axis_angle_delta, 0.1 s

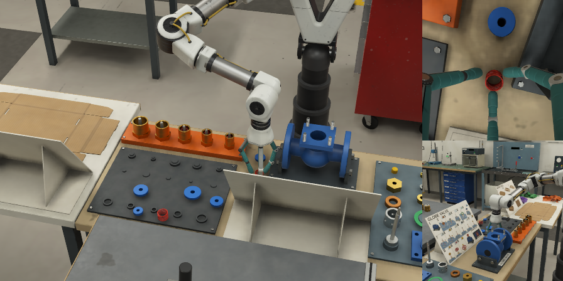R 488 -122 9, 0 0 -100, 27 96 0, 36, tips 0 -24 199, 21 12 199, -21 13 200. Base. Camera 2001 115 1445, -74 -19 -65, -24 97 -2

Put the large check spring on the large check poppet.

position: 0.0 0.0 0.0; gripper: 2.9; thumb: 0.0 0.5 0.0; index: -0.4 -0.2 0.0; middle: 0.4 -0.3 0.0
base: 0.0 0.0 0.0
